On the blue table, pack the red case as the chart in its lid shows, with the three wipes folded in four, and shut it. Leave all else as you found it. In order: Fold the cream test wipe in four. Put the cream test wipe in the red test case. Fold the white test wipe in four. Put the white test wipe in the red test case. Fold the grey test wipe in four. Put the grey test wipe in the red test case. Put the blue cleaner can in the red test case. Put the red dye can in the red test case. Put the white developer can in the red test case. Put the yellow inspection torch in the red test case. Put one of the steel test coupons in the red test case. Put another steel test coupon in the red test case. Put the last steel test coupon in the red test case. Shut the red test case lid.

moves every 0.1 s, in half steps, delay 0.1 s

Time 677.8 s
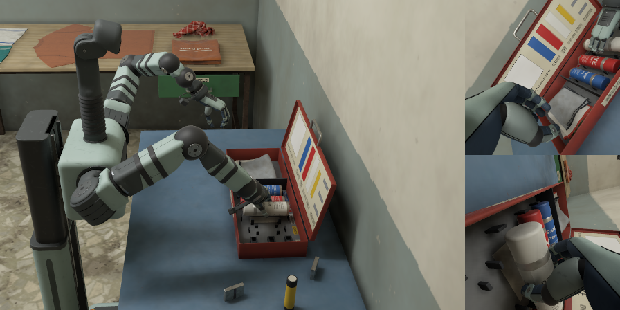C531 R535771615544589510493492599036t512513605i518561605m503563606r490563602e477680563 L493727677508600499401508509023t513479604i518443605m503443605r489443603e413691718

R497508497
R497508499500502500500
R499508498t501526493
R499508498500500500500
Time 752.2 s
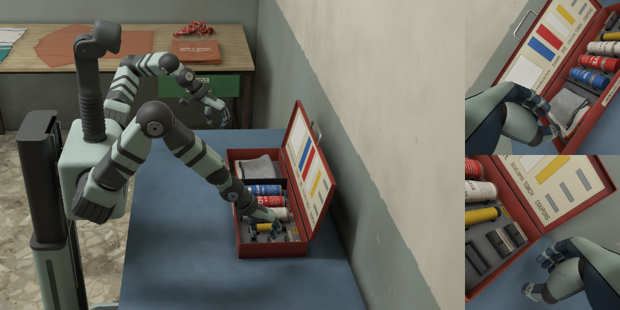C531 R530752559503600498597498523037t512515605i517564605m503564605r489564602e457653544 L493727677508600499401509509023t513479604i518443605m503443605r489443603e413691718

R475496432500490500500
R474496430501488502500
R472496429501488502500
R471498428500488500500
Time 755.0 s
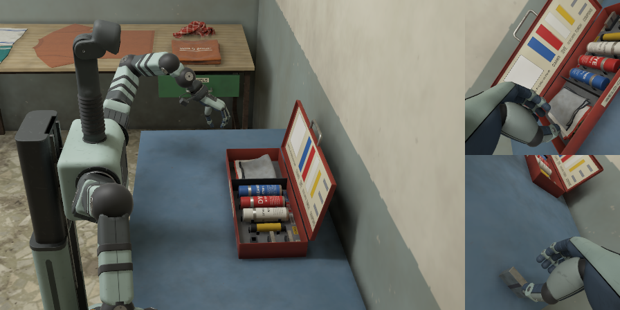C531 R480762462500600500571500570037t512515605i517564605m503564605r489564602e441674486 L493727677508600499401508509023t513479604i518443605m503443605r489443603e413691718

R498498501
hold
R498500501
R498506501500502500500
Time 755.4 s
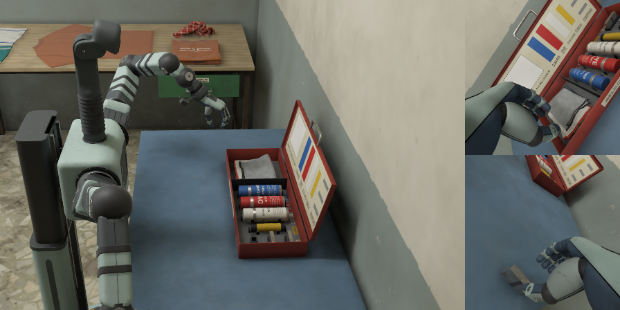C531 R480762462500600500571500570037t512515605i517564605m503564605r489564602e440675485 L493727677508600499401508509023t513479604i518443605m503443605r489443603e413691718

R498514501500504500500
R499518503500504500500
R497522503500504500500
R497524503500506500500
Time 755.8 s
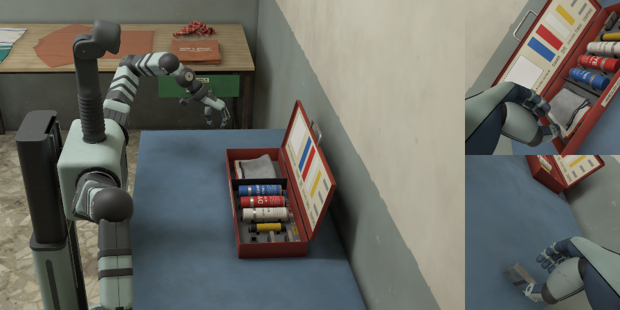C531 R480766462500600500573500568037t512515605i517564605m503564605r489564602e441676485 L493727677508600499401508509023t513479604i518443605m503443605r489443603e413691718

R499526503
R498524501
R498522501
R498520501
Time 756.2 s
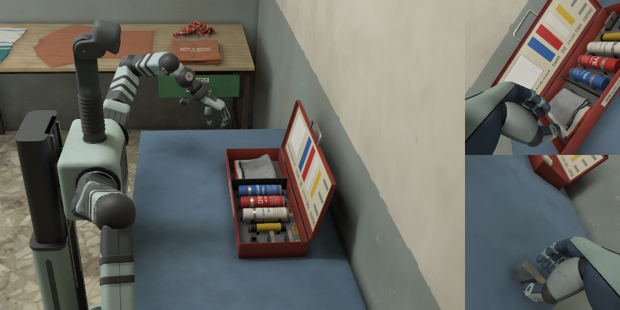C531 R480772462500600500575500566037t512515605i517564605m503564605r489564602e442679484 L493727677508600499401508509023t513479604i518443605m503443605r489443603e413691718

R498516501
R498508501
R498502501500502500500
hold
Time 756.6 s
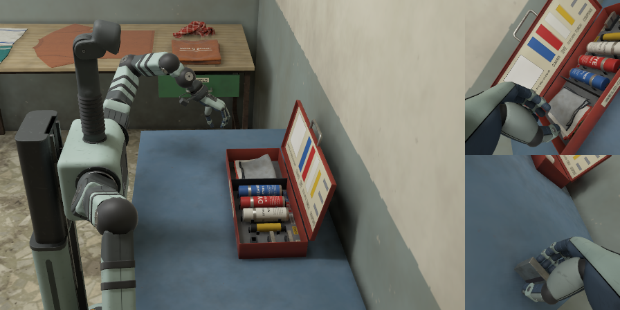C531 R480775462500600500575500566037t512515605i517564605m503564605r489564602e443681483 L493727677508600499401508509023t513479604i518443605m503443605r489443603e413691718

hold
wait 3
R497498503
hold
hold
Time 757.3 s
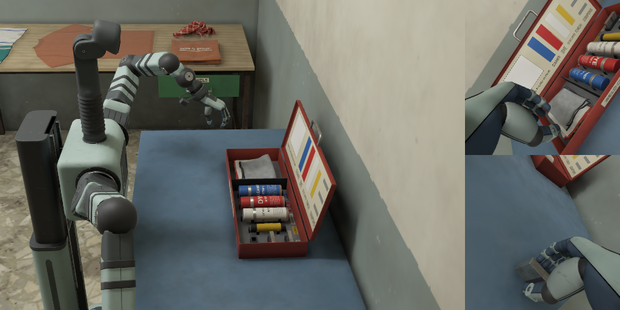C531 R480775462500600500575500566037t512515605i517564605m503564605r489564602e443681483 L493727677508600499401508509023t513479604i518443605m503443605r489443603e413691718

hold
Rt500505500i500497500m500497500r500497500
Rt500507500i500496500m500496500r500495500
Ri500496500m500496500
Rt500505500i500496500m500496500r500495500
Rt500505500i500496500m500496500r500495500
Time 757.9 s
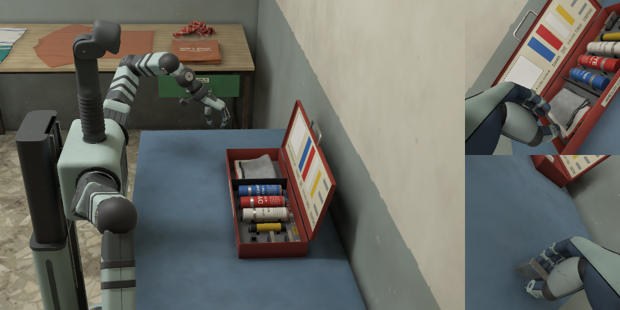C531 R480775462500600500575500566027t513521605i517561605m503560605r489560602e443681483 L493727677508600499401508509023t513479604i518443605m503443605r489443603e413691718

Ri500496500m500496500
Rt500504500i500496500m500496500r500495500
Rt500505500i500496500m500496500r500495500
Rt500505500i500496500m500496500
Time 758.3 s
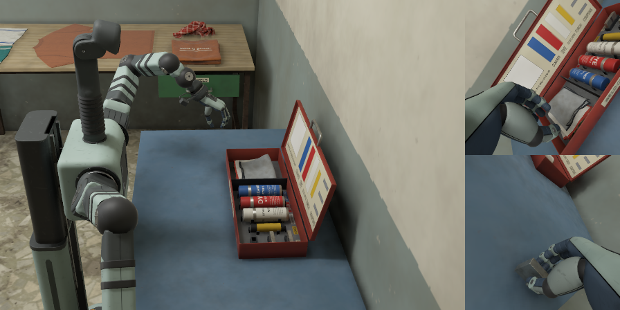C531 R480775462500600500575500566017t513526605i517556605m503556605r489554602e443681483 L493727677508600499401508509023t513479604i518443605m503443605r489443603e413691718

Rt500500499i500496500m500496500r500495500
Ri500496500m500496500r500495500
Ri500496500m500496500r500495500
Ri500496500m500495500r500495500
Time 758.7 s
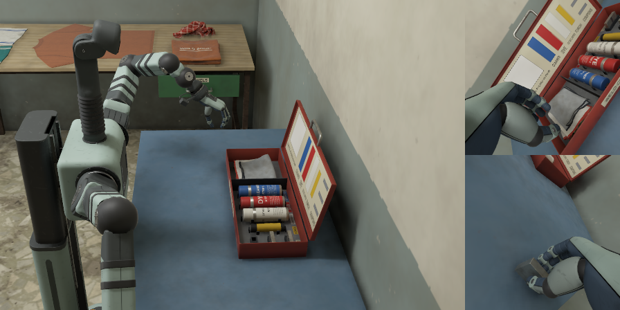C531 R480775462500600500575500566012t513526604i517551605m503551605r489549602e443681483 L493727677508600499401508509023t513479604i518443605m503443605r489443603e413691718

Rt500499500i500496500m500495500r500501500
Ri500495500m500495500
Ri500495500m501500500
Rt500504499i500499499m500499499r500499500
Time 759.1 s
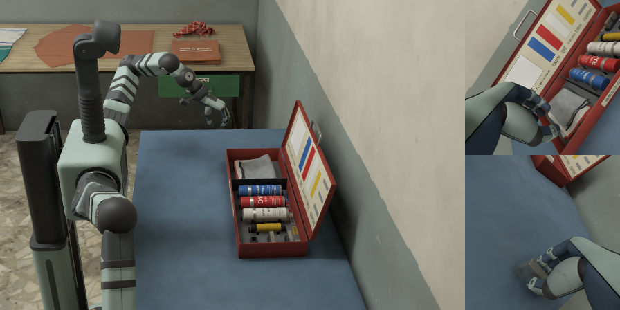C531 R480775462500600500575500566010t513524604i517547606m503546606r489549602e443681483 L493727677508600499401508509023t513479604i518443605m503443605r489443603e413691718

Rt501511497i500497498m500498498r500498499
Rt502517495i500494497m500496498
Ri500493497r500498499
Rt501514496i499492497m500495498
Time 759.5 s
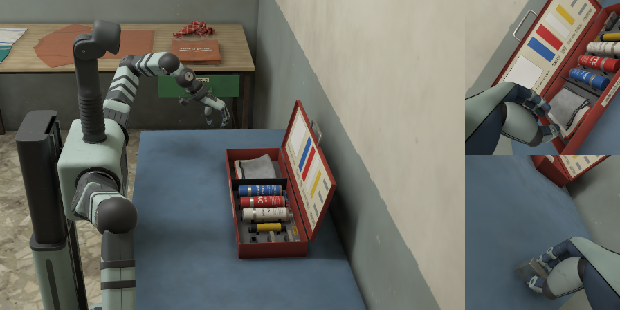C531 R480775462500600500575500566007t513527604i518547605m503547605r489547602e443681483 L493727677508600499401508509023t513479604i518443605m503443605r489443603e413691718

hold
hold
hold
hold
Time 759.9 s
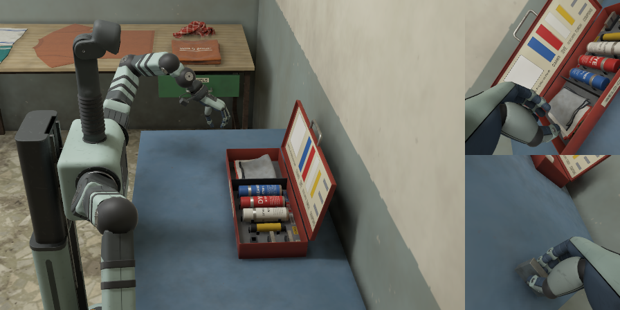C531 R480775462500600500575500566007t513527604i517547605m503547605r489547601e443681483 L493727677508600499401508509023t513479604i518443605m503443605r489443603e413691718

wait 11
R499482503
R501466506
R502460510t500513496m501495498
R504462514
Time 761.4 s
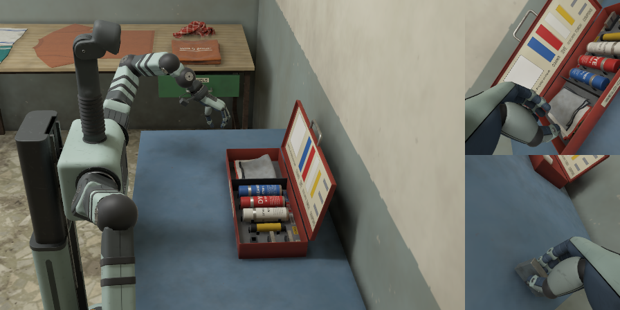C531 R480772463500600500575500566007t513527604i517547605m503547605r489547601e443678484 L493727677508600499401508509023t513479604i518443605m503443605r489443603e413691718

R506470517498502501500
R509476520500504500500
R514478526500506500500
R520480535500506500500
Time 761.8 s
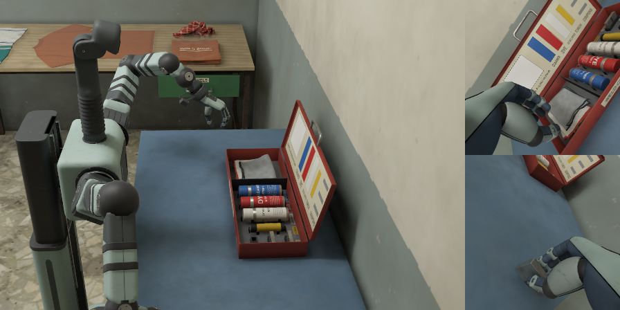C531 R482765466500600500576500565007t513527604i517547605m503547605r489547601e444673488 L493727677508600499401508509023t513479604i518443605m503443605r489443603e413691718

R526482541499506498500
R528484546499506498500
R530484550500506500500
R531484554500506500500
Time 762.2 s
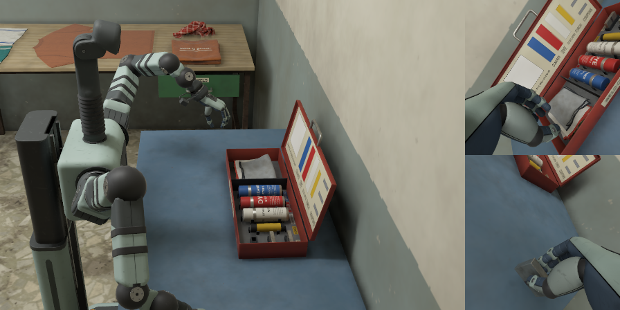C531 R488762475500600500579500561007t513527604i517547605m503547605r489547601e447667495 L493727677508600499401508509023t513479604i518443605m503443605r489443603e413691718

R530486555500506500500
R527488554500506500500
R524488553500508500500
R523488555500508500500
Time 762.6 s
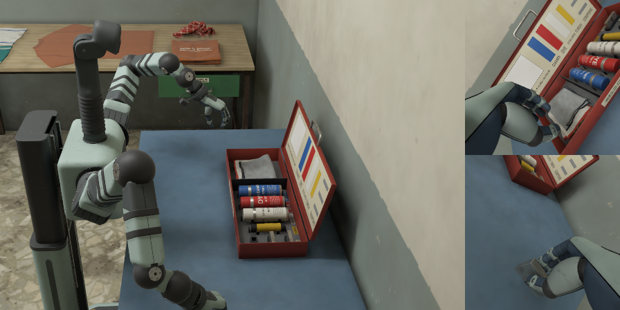C531 R494760486500600500582500557007t513527604i517547605m503547605r489547601e451662504 L493727677508600499401508509023t513479604i518443605m503443605r489443603e413691718

R523490555500508500500
R523490555500510500500
R522488556499510498500
R521488559499508498500t499513496
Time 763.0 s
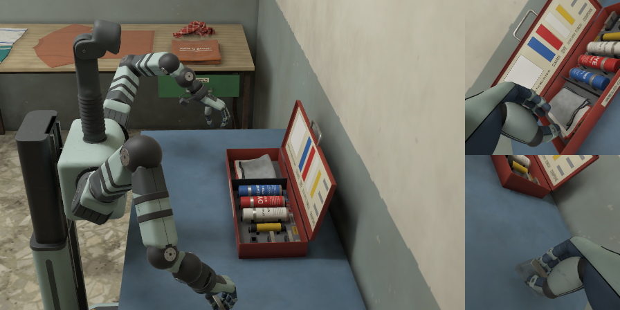C531 R500758498499600500586501551007t513527604i517547605m503547605r489547601e454658513 L493727677508600499401508509023t513479604i518443605m503443605r489443603e413691718

R521490559500508500500
R520490561502510499500
R520490563502510499500
R520490563500508500500
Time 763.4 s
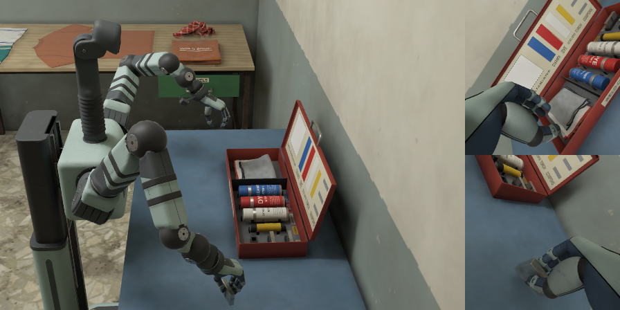C531 R505756512500600500589500545007t512527604i517547605m503547605r489547601e455655524 L493727677508600499401508509023t513479604i518443605m503443605r489443603e413691718

R520492561500508500500
R520492561500510500500
R518494562500510500500
R517494560500508500500
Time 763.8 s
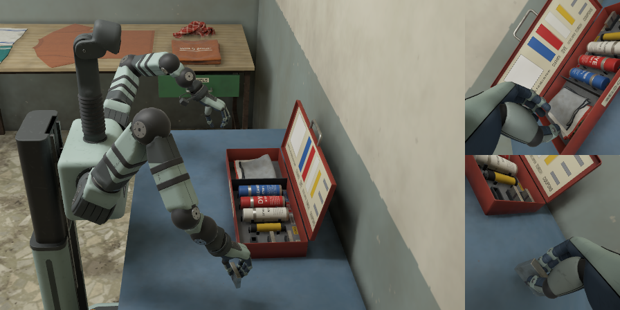C531 R510755526500600500592500539007t512527604i517547605m503547605r489547601e456653536 L493727677508600499401508509023t513479604i518443605m503443605r489443603e413691718

R518494562500508500500
R518494562500510500500
R516496559500510500500
R516496559499508498500
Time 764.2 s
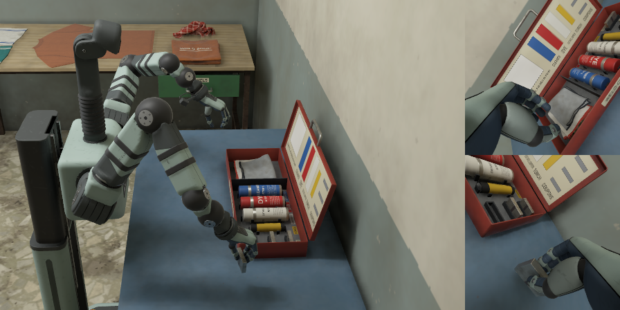C531 R515754540499600500595501532007t512527604i517547605m503547605r489547601e456653550 L493727677508600499401508509023t513479604i518443605m503443605r489443603e413691718

R516496559499508498500e491502537
R516498559500508500500e489498518
R516498559502508499500e492498510
R516500563502508499500e495500509
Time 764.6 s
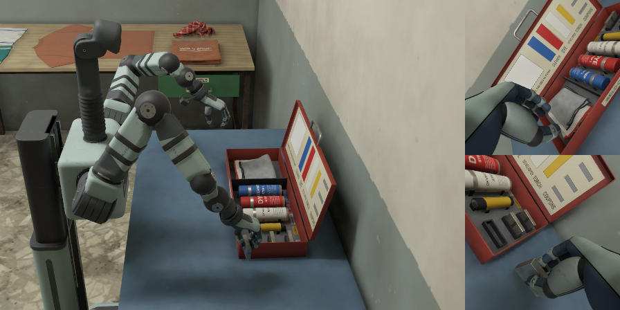C531 R519754553500600499597501526007t512527604i517547605m503547605r489547601e454653559 L493727677508600499401509509023t513479604i518443605m503443605r489443603e413691719

R514500564500508500500e498502505
R512502560500508500500e503504503
R514502553500508500500e509506505
R510504546500508500500e511508506
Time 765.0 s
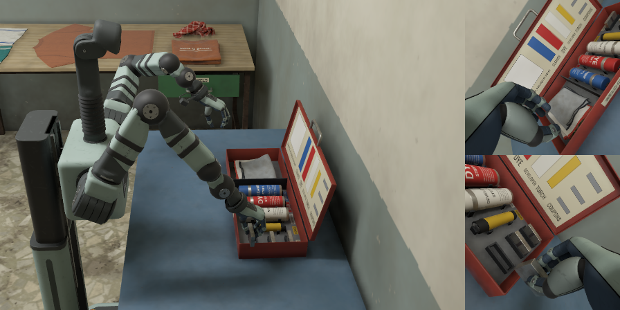C531 R522754568500600500598500520007t512527604i517547605m503547605r489547601e453653560 L493727677508600499401508509023t513479604i518443605m503443605r489443603e413691718

R508504536499506498500e512508503
R507504530499506498500e514510498
R506508522500504500500e516512497
R504514514500502500500e518514501
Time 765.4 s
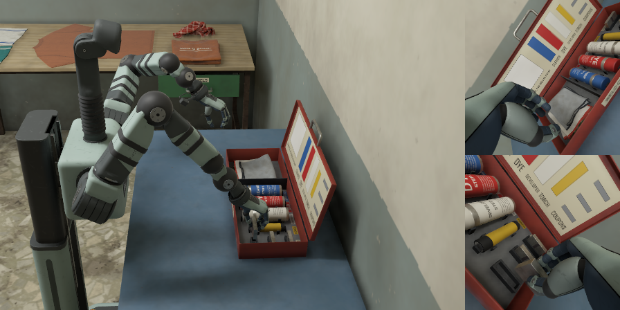C531 R525756577500600499599500514007t512527604i517547605m503547605r489547601e455655560 L493727677508600499401508509023t513479604i518443605m503443605r489443603e413691718

R502526508
R500536509
R500540504e533526500
R501538502e535526486
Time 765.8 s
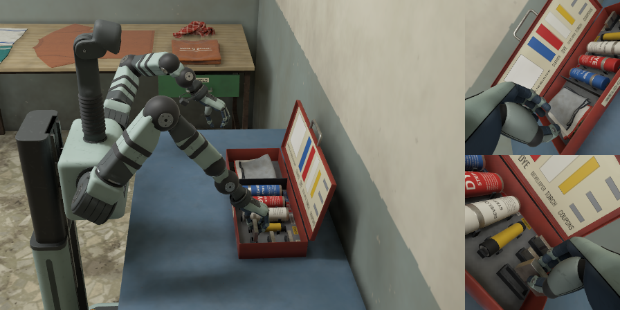C531 R526762580500600499599500513007t512527604i517547605m503547605r489547601e460659562 L493727677508600499401509509023t513479604i518443605m503443605r489443603e413691718

R499522498e524518489
hold
hold
hold
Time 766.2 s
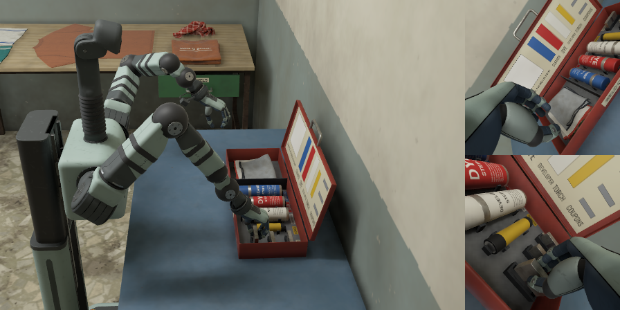C531 R526768580500600499599500513007t512527604i517547605m503547605r489547601e464662560 L493727677508600499401508509023t513479604i518443605m503443605r489443603e413691718

Rt501514495m500494497
hold
R498498496
R498498496
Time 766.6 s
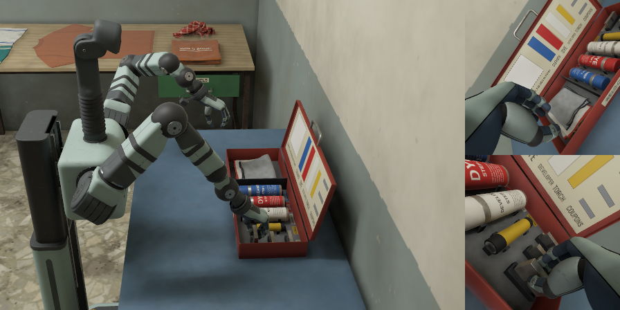C531 R526767580500600499599500514007t512527604i517547605m503547605r489547601e464662560 L493727677508600499401509509023t513479604i518443605m503443605r489443603e413691718

R498498496
hold
hold
R499500498
R499502498499500498500
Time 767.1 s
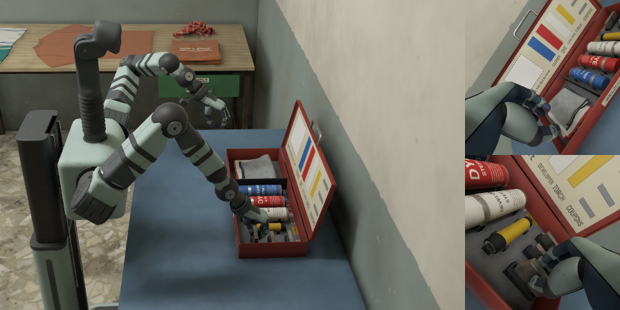C531 R526767580500600499599500514007t512527604i517547605m503547605r489547601e464662560 L493727677508600499401508509023t513479604i518443605m503443605r489443603e413691718

R497502499497498497500
R497502499
R497502499497498499500
R497502499
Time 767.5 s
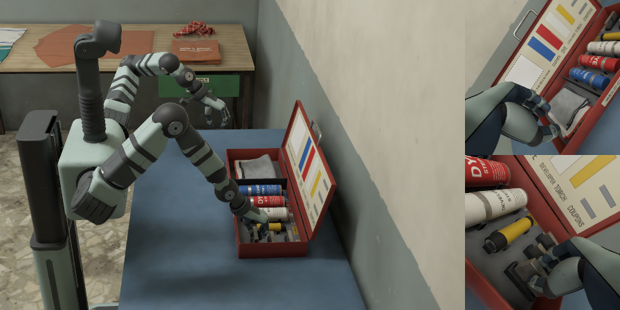C531 R526768580501600498599499514007t512527604i517547605m503547605r489547601e465663561 L493727677508600499401508509023t513479604i518443605m503443605r489443603e413691718

hold
R498498496499500498500
hold
hold
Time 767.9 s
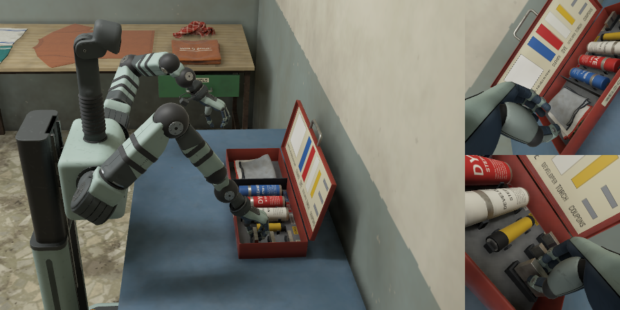C531 R526769580502600497599499515007t512527604i517547605m503547605r489547601e465663561 L493727677508600499401508509023t513479604i518443605m503443605r489443603e413691718

R497498499
R497500499
hold
R499502498
R499504498
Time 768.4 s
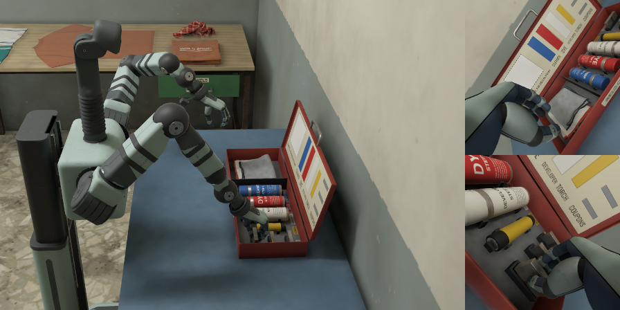C531 R526769580502600497599499515007t512527604i517547605m503547605r489547601e465663562 L493727677508600499401508509023t513479604i518443605m503443605r489443603e413691718

R498504496
R498502496
R497504499t500513496
R497504499
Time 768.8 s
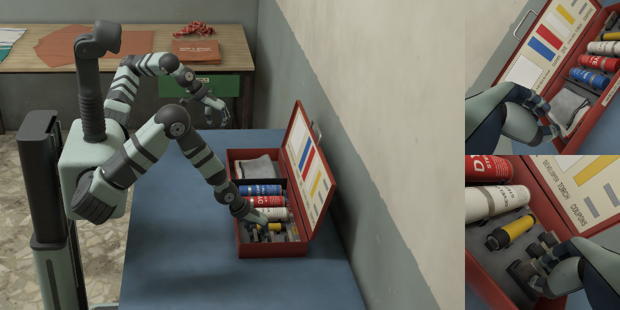C531 R526771580502600496599499515007t512527604i517547605m503547605r489547601e466664562 L493727677508600499401508509023t513479604i518443605m503443605r489443603e413691718

R497504499
R499504498
R499504498
R497504497
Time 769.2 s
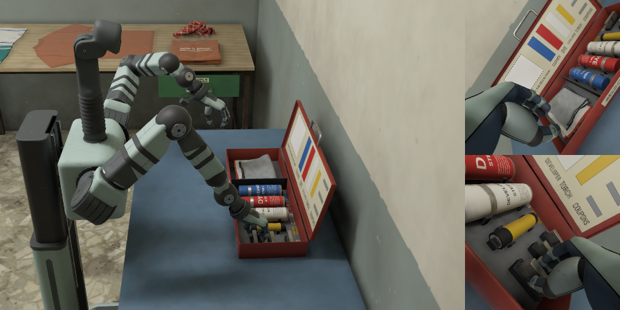C531 R526772580502600496599499515007t512527604i517547605m503547605r489547601e467665562 L493727677508600499401508509023t513479604i518443605m503443605r489443603e413691718

R497504497
R499504498
R499502498
R497502499
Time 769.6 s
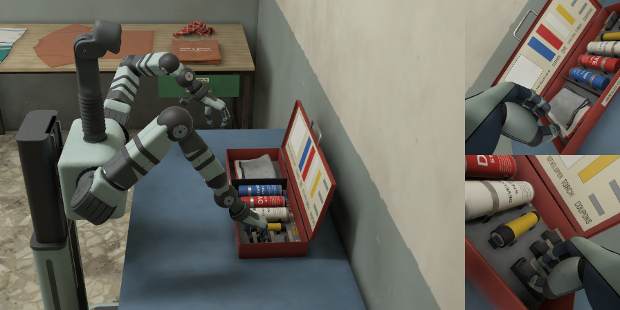C531 R526774580502600497599499515007t512527604i517547605m503546605r489547601e467666563 L493727677508600499401508509023t513479604i518443605m503443605r489443603e413691718

hold
R499498498
hold
hold
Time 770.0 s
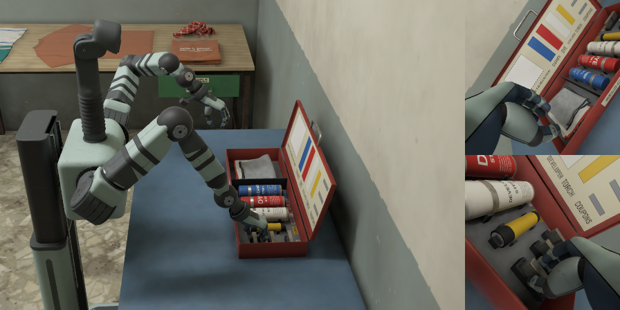C531 R526774580502600496599499515007t512527604i517547605m503546605r489547601e467666563 L493727677508600499401509509023t513479604i518443605m503443605r489443603e413691718

Rt499514495i501493497
hold
hold
R497498497t499512496i499494498
R495498498t500505499i499498499m500498499
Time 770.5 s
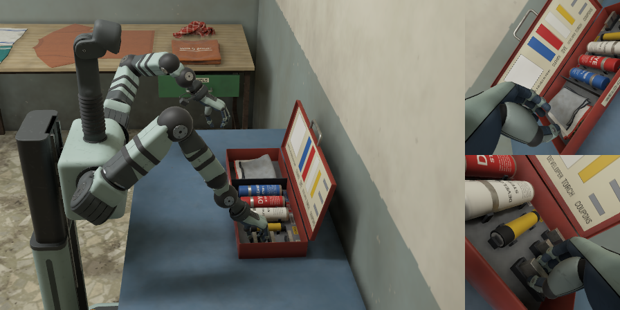C531 R526774580502600496599499515007t512527604i518547605m503546605r489547601e467666563 L493727677508600499401508509023t513479604i518443605m503443605r489443603e413691718

Rt500499500i499500500m500501500r500501500
Ri500501500
Rt500499500r500501500
Rt500499500i500501500m500501500r500501500
Rt500497500i500502500m500502500r500503500
Rt500496500i500504500m500504500r500505500
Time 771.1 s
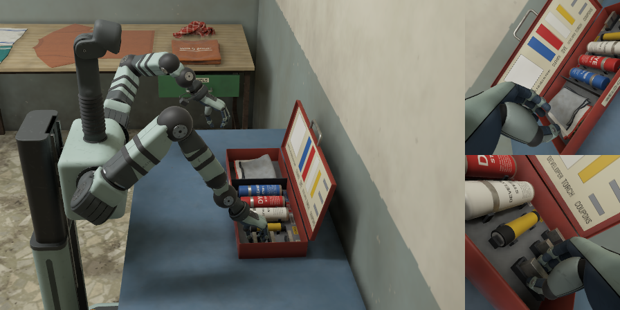C531 R526774580502600496599499515011t512525604i517550605m503549606r489548602e467666563 L493727677508600499401509509023t513479604i518443605m503443605r489443603e413691718

Rt500497500r500504500
Rt500499500i500504500m500504500r500505500
R499498498t500501500m500504500
R499488498
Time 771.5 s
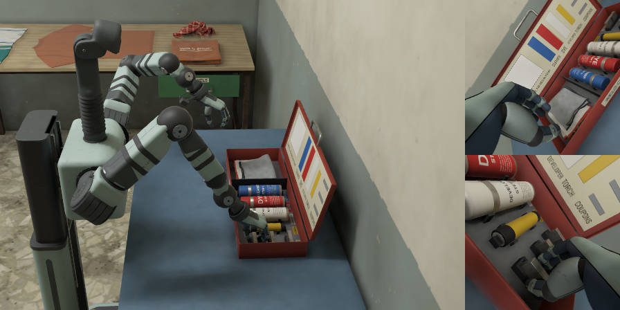C531 R526774580502600496599499515019t512522604i518554605m503553606r489554601e467666563 L493727677508600499401509509023t513479604i518443605m503443605r489443603e413691718

R497478499r500501501
R497470497
R497466497m501500500
R495462498
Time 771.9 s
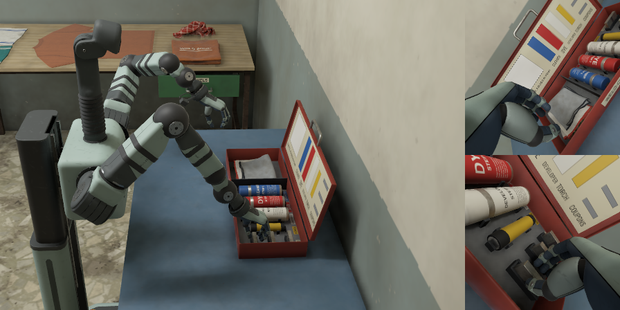C531 R526769580502600496599498515019t512523604i518555605m503555606r489555602e465663562 L493727677508600499401508509023t513479604i518443605m503443605r489443603e413691718

R493460499
R491460495
R491460491
R490462489
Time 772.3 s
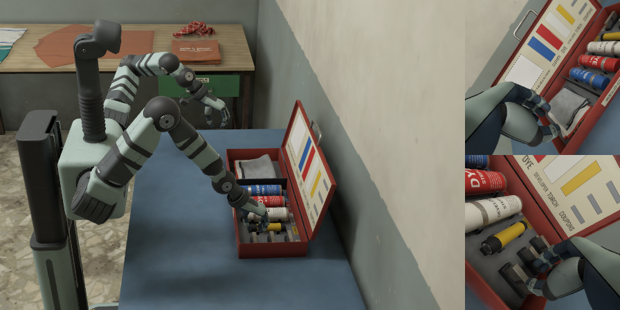C531 R524760580502600496599498515019t512523604i518555605m504555606r489555602e459658560 L493727677508600499401509509023t513479604i518443605m503443605r489443603e413691718

R490464487
R489466485
R490468483
R491472485
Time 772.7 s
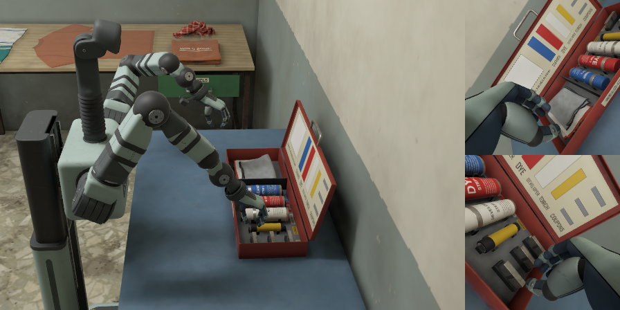C531 R522752577502600496599498515019t512523604i518555605m504555606r489555602e454653557 L493727677508600499401508509023t513479604i518443605m503443605r489443603e413691718

R491478485
R493486490
hold
hold
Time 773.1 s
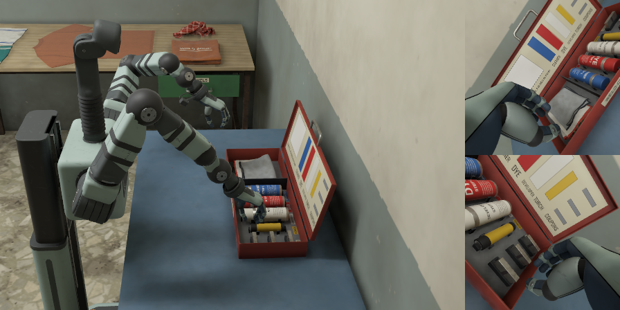C531 R521748575502600497599498515019t512523604i518555605m504555606r489555602e450650554 L493727677508600499401509509023t513479604i518443605m503443605r489443603e413691718

hold
R499498494500498500500 L509486491t500504500i500496500m500496500r500496500
R499496487502496499500 L519472484501498497500t500507500i500492500m500493500r500493500
R499496483 L527466481500498496500t500508500i500492500m500492500r500492500
R501496482501498497500 L530464479500498496500
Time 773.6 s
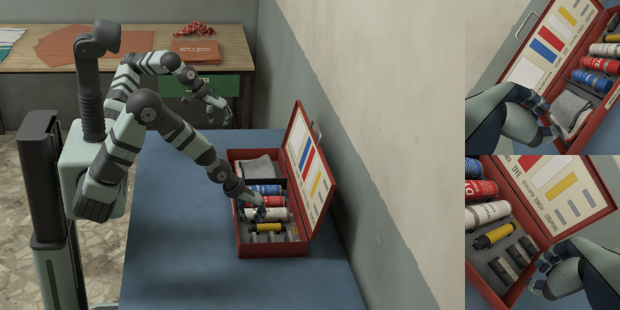C531 R521748574502600497599498516019t512523604i518555605m504555606r489555602e450650552 L495724676509600499401509509029t512481604i518440605m503440605r489439603e415687717

R500494485501496497500 L531462481500498496500
R499494483501496497500 L535460480500496496500
R498494477501496497500 L538460478500496496500
R499494474502496499500 L539460475499498494500
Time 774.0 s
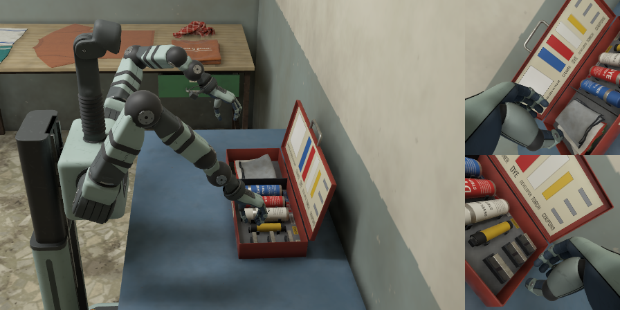C531 R522747570504600498598497519019t512523604i518555605m504555606r489555602e449649549 L503716672512599500401512507039t512487604i518435605m503434605r489434603e419679712

R499494474504496498500 L543460474499498494500
R499494474501496497500 L545462473499496494500
R498494472501496497500 L546464472499496494500
R499494470501496497500 L547464474501496493500
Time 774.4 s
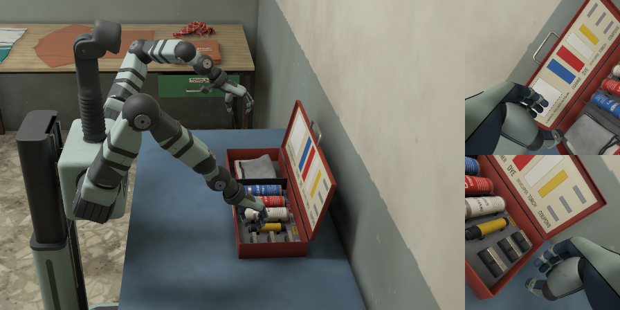C531 R522746565505600499597495522019t512523604i518555605m504555606r489555602e449649543 L513708667516599500401516504040t512487604i518435605m503434605r489434603e426671705

R498496468501494497500 L549468473502496495500
R499496465503494497500 L552472469499496494500
R499494465503496497500 L554476469499496494500
R499494465501496497500 L555480470501498493500
